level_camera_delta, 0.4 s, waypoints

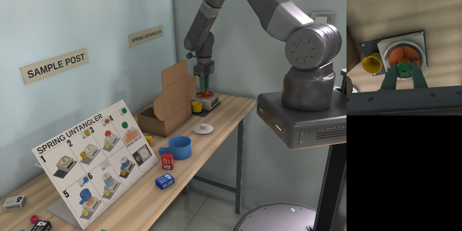R 115 482 1261, 0 100 0, 62 0 78, 26. Base. Camera 1321, -3 44 90, 100 7 0

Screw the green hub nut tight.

R500500500500442500515 B500500500
